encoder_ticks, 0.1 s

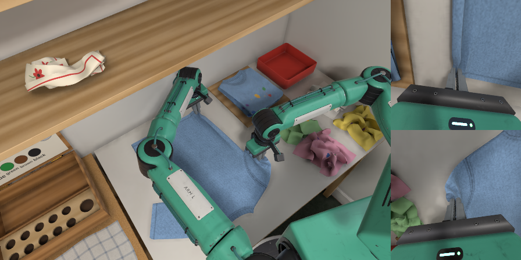R joints 94 13 -92 108 93 -90 80, 457 43 60, 1 -4 -100, -25 97 -4, 3. L joints 93 25 -99 59 99 -81 49, 767 194 31, 2 -8 -100, -27 96 -8, 4. Torso joints 474. Base. Camera 35 359 938, 57 -12 -81, -29 -96 -7
3121,2194,996,3278,3105,1030,2962,3,3103,2329,927,2721,3173,1122,2606,4,474,0,0,2048

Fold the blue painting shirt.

3138,2158,1005,3257,3123,1006,2977,2,3101,2354,943,2741,3182,1135,2599,2,474,0,0,2048
